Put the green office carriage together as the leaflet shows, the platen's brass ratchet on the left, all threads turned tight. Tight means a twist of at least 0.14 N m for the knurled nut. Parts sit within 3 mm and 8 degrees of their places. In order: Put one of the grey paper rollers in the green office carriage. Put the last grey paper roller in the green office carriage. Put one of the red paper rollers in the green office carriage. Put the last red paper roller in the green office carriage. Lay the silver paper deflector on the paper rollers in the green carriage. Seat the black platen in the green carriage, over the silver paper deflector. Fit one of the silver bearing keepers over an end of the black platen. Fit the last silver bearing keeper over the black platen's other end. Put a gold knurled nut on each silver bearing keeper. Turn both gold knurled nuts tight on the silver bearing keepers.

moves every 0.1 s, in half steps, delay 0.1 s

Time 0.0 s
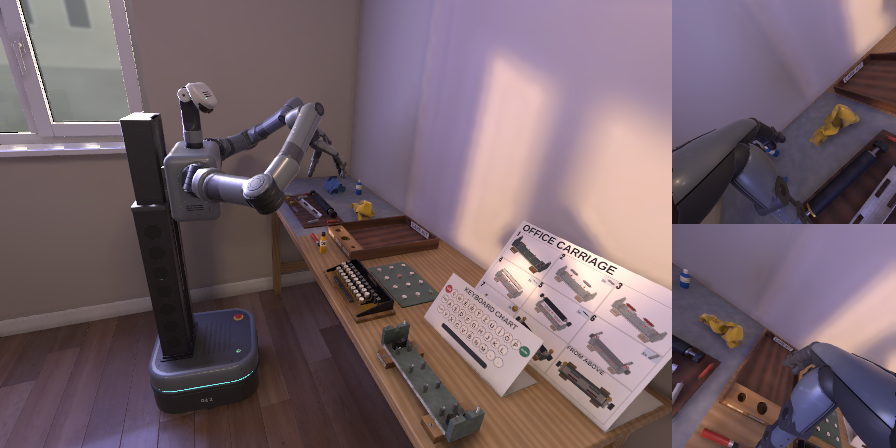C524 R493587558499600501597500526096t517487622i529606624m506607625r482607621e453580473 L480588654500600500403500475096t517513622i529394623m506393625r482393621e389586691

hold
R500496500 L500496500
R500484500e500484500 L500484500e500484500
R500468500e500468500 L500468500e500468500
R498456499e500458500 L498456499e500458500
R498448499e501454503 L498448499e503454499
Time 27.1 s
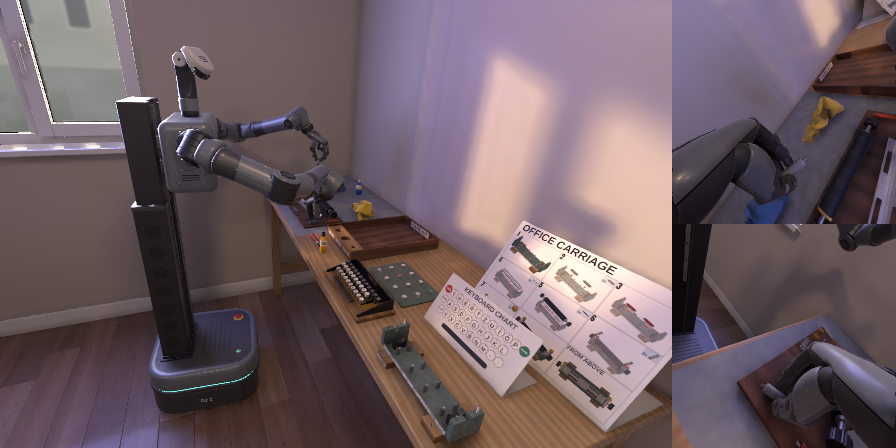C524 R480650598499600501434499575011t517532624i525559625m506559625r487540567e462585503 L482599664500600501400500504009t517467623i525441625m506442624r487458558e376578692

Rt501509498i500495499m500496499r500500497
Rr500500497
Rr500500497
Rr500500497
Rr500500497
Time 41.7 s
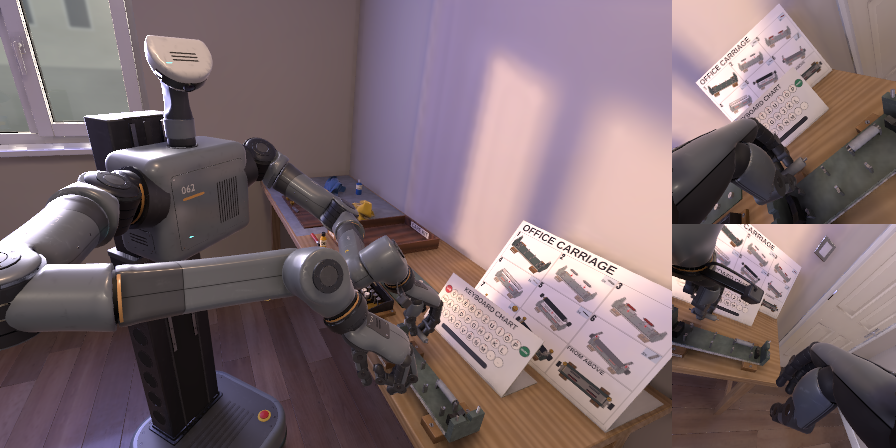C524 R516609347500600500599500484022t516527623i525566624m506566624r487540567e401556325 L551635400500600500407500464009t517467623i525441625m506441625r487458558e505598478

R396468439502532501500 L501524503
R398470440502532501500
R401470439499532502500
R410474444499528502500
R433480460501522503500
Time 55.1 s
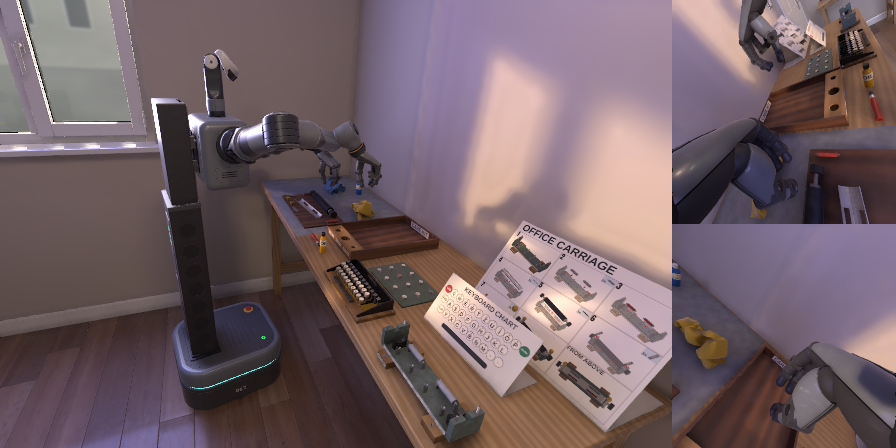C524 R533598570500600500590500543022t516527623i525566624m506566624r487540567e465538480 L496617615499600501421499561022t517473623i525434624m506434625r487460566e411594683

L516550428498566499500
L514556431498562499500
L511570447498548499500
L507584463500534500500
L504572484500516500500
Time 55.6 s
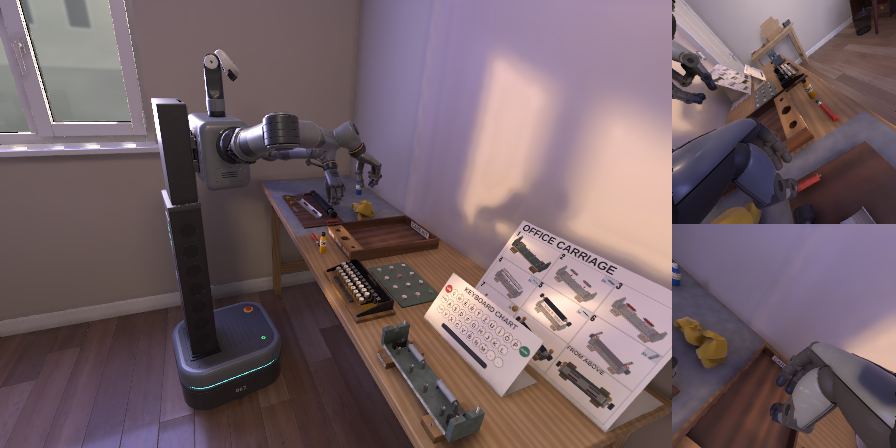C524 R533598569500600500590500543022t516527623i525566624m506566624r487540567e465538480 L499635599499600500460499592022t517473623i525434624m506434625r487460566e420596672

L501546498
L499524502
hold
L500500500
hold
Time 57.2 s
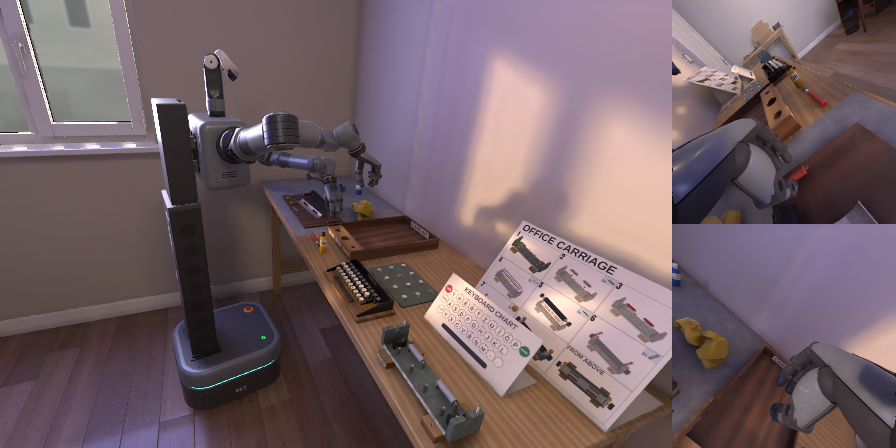C524 R533598570500600500590500543022t516527623i525566624m506566624r487540567e465538480 L499646599502600500461501592022t517473623i525434624m506434625r487460566e418600671

L500512500
L500510500
L500510500
L500512500
L500512500
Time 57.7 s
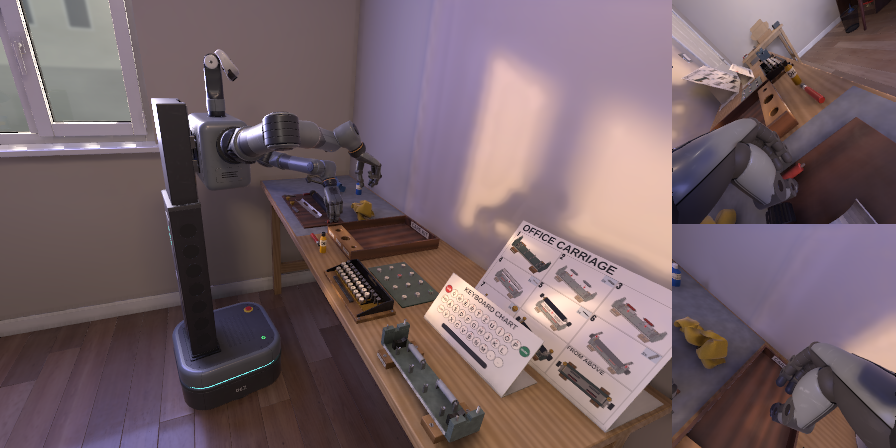C524 R533598570500600500590500543022t516527623i525566624m506566624r487540567e465538480 L500649599503600501461501592022t517473623i525434624m506434625r487460566e417601671

L498510499
L498510499
L500510500
L500500500
hold
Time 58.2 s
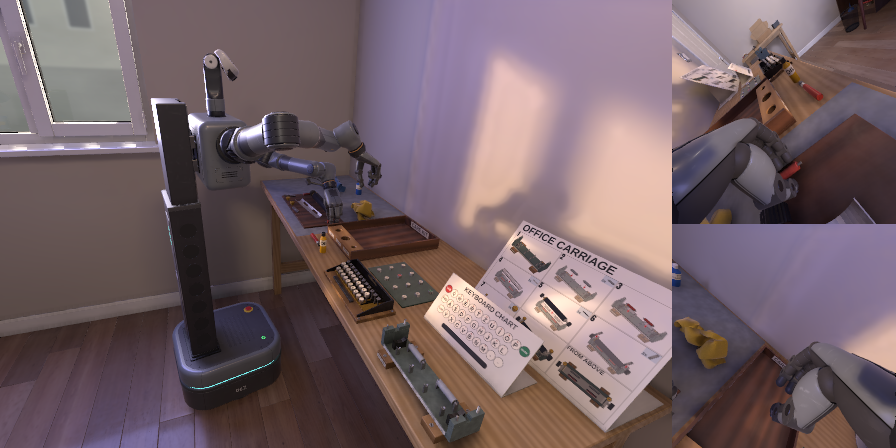C524 R532598569500600500590500543022t516527623i525566624m506566624r487540567e465538480 L499651598503600501461500592022t517473623i525434624m506434625r487460566e417602670

hold
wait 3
L499502502
Lt500498500i500502500m500503500
Lt500496500i500504500m500505500
Lm500505500
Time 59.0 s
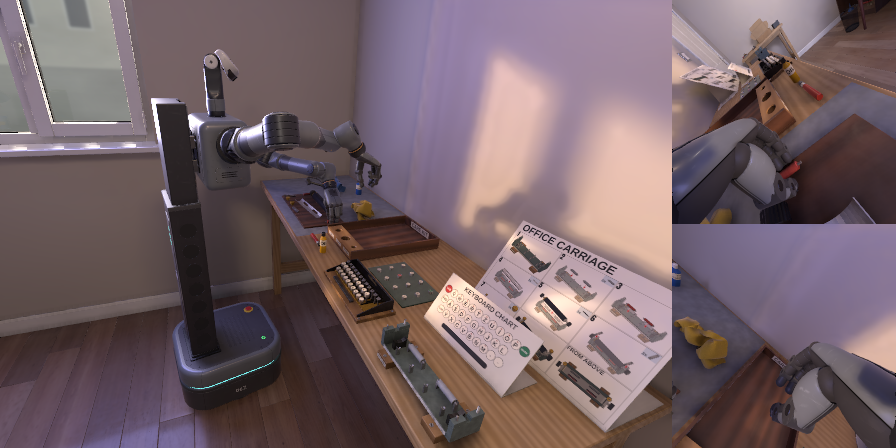C524 R533598570500600500590500543022t516527623i525566624m506566624r487540567e465538480 L499651599503600501461501592019t517472623i525435624m506436625r487460566e417602670

Lt500496500i500499500m500505500
L500504500t500496500i500499500m500505500
Lt500496500m500505500
Lt500495500m500505500
Lt500495500m500505500
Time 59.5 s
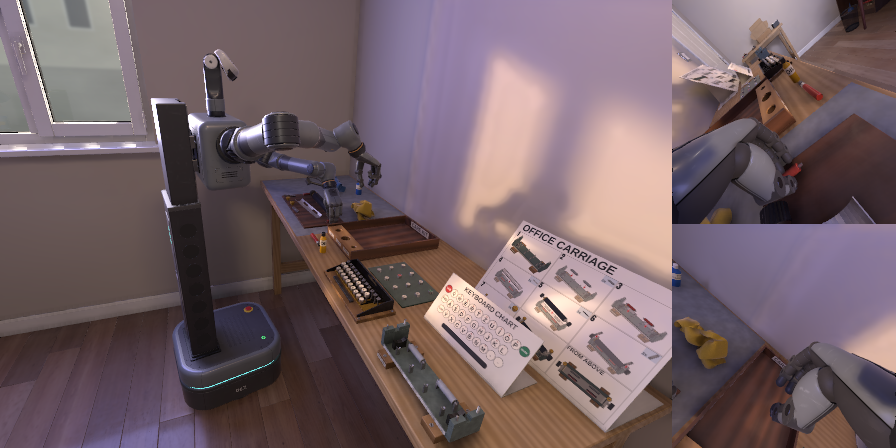C524 R532598570500600500590500543022t516527623i525566624m506566624r487540567e465538480 L499651599503600501461500592013t517469624i525434625m506443625r487460566e417602670

L501504498t500498500i500501500m500501500
Lt500494498i500503499m500502498r500500499
Lr500500497
Lt501492498i500504499m500504498
Lr500500497
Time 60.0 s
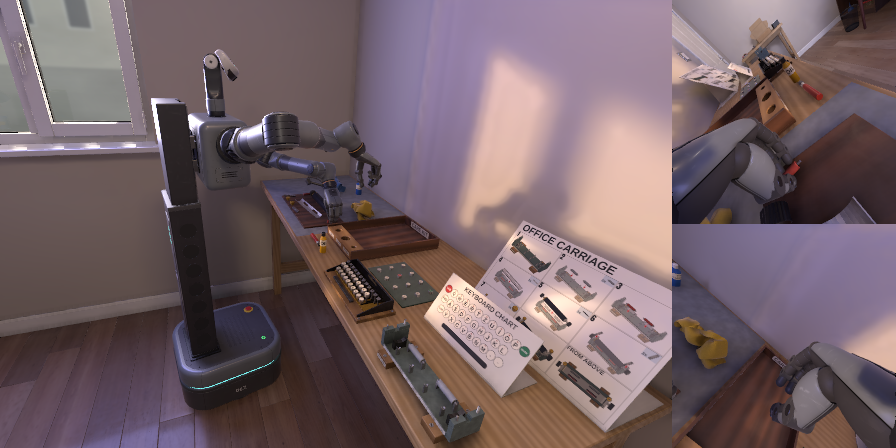C524 R533598570500600500590500543022t516527623i525566624m506566624r487540567e465538480 L500651599503600501461500592009t517466623i525437624m506444624r487460564e417602670

Lr500500497
Lt500495499
Lr500499498
Lr500499498
L500502500
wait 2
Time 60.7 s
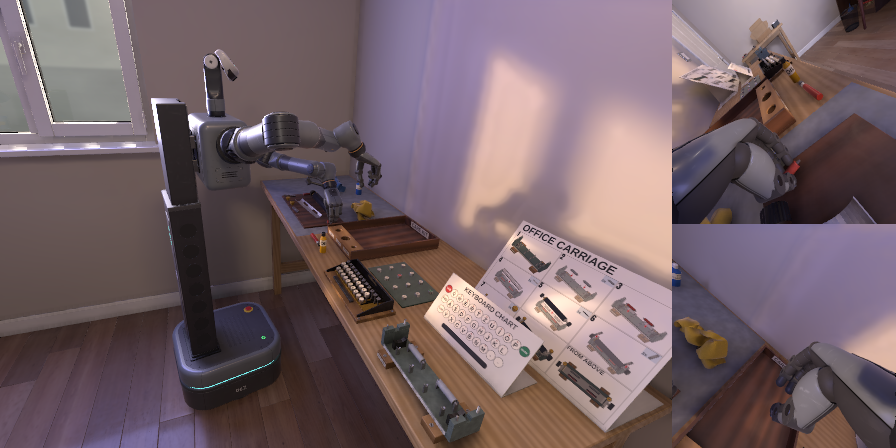C524 R533598570500600500590500543022t516527623i525566624m506566624r487540567e465538480 L500651599503600501461500592008t517466624i525439624m506444625r487459560e417602670

L498500499
hold
L501498498
L501494498
L500480500
R498500504 L500458500
R490504515500494500500 L500426500
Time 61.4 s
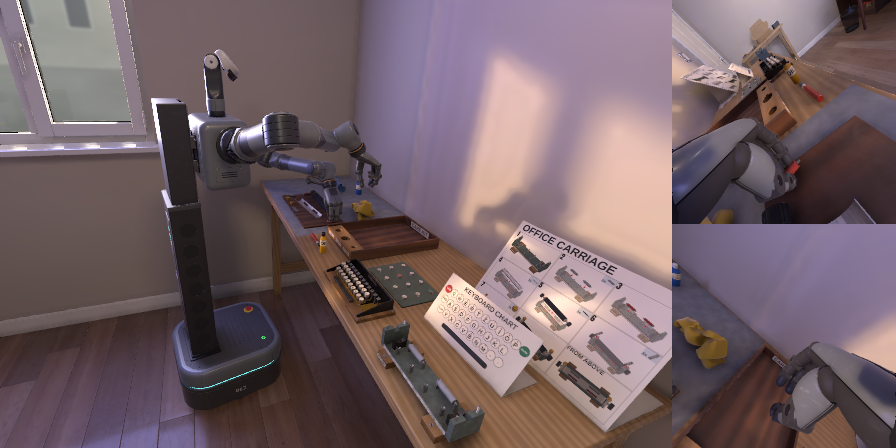C524 R533598570500600500590500543022t516527623i525566624m506566624r487540567e465538480 L499648599503600501461501592007t517465624i525439624m506444625r487459560e418601671

R482508531500488500500 L497402505500498500500
R468512555500478500500 L485396526499492502500
R456518579500470500500 L471400548497484501500
R446522594500464500500 L455426576497474501500
R442526603500462500500 L442456598499466502500
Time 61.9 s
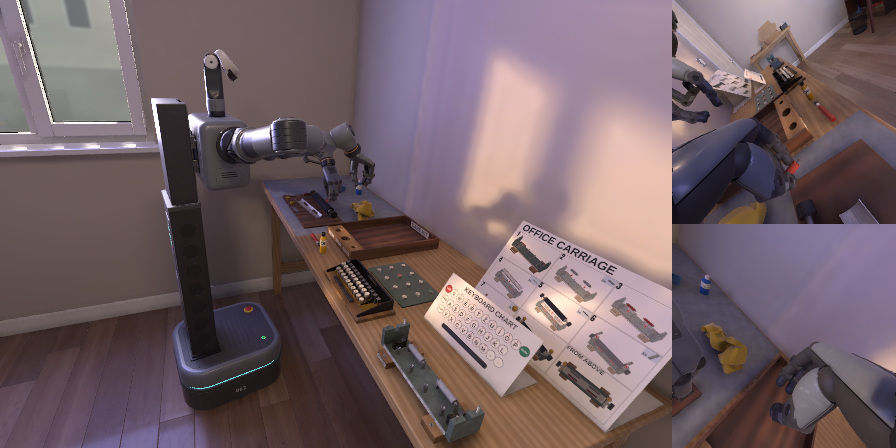C524 R525601584500600500581500559022t516527623i525566624m506566624r487540567e474545485 L495622606504600500453502588007t517465624i525439624m506444625r487459560e412594682

R442524603500462500500 L436472607499464502500
R443524601500460500500e557544560 L436476607497464501500
R441524600500460500500e554538567 L436478607499464502500
R442524598502462501500 L436480607499464502500
R441526600502462501500 L435480608499462502500
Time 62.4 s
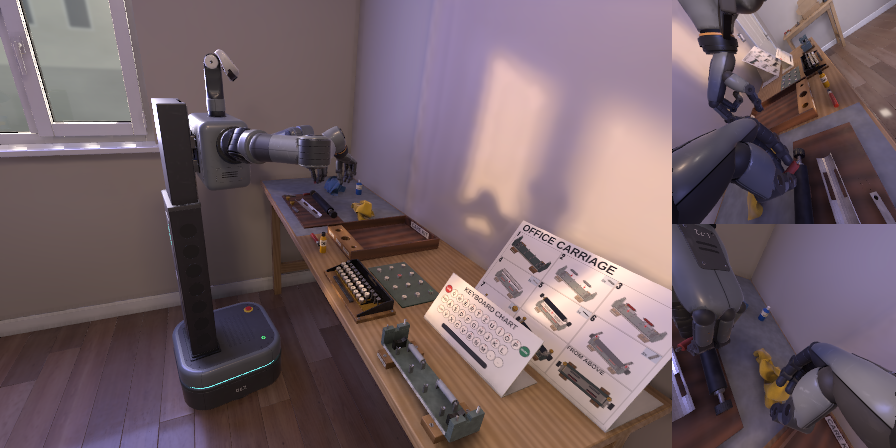C524 R508608612500600499553501585022t516527623i525566624m506566624r487540567e490558502 L478614635503600500426502567007t517465624i525439624m506444625r487459560e383592697

R443526601500460500500 L434478610499462502500
R443524601500460500500 L434476610499462502500
R440524602502460501500 L434476610499462502500t499496498
R441524600502462501500e516526597 L435478608499464502500
R443524601503462499500e509518603 L435478608499464502500e396450484
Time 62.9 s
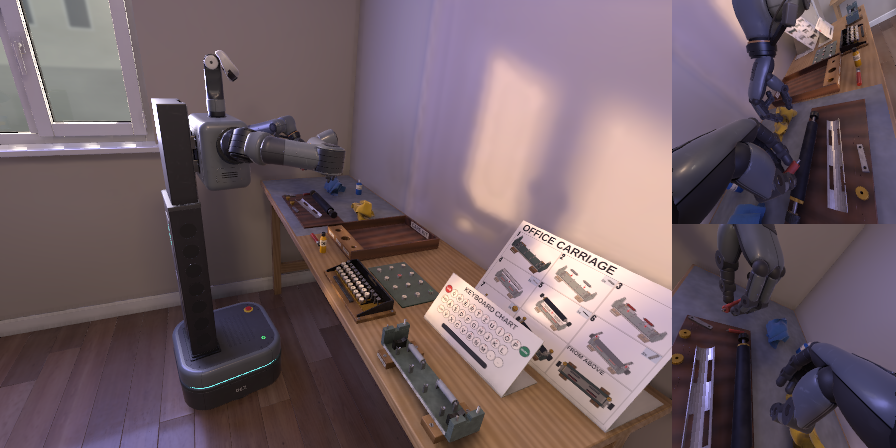C524 R492615640500600499517501598022t516527623i525566624m506566624r487540567e498567529 L460608665503600500407502537007t517465623i525439624m506444625r487459560e351580700

R443524601503460499500e501514606 L435476608499462502500e410466475
R444526599500460500500 L436478607499462502500e426490470
R443524601500460500500 L435478608499462502500e438512467
R443524601502462501500 L435478608499464502500
R446528600502464501500 L438480603501466503500
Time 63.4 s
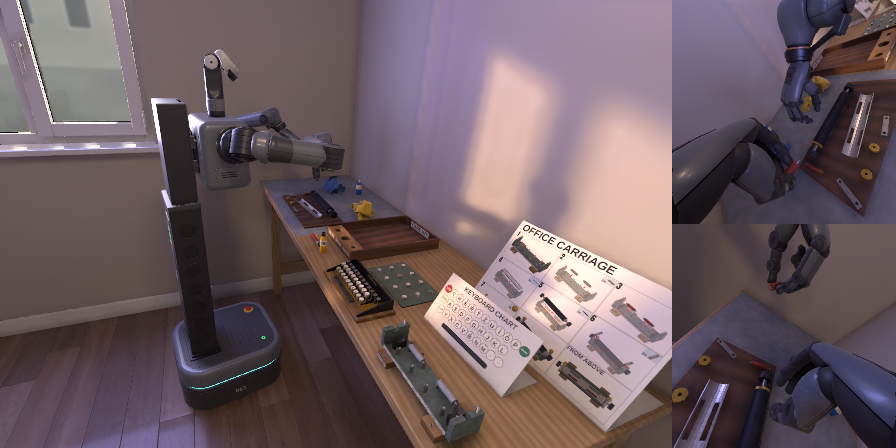C524 R476622668500600499479501598022t516527623i525566624m506566624r487540567e495571560 L443601694502600500400502503007t517466623i525439624m506444625r487459560e331579692

R448536595502464501500 L443482592501468503500
R462554572503472499500 L456488570499476502500
R476572544503482499500 L472492547499484502500
R491566518 L488496521501492503500
R503546504 L497498505
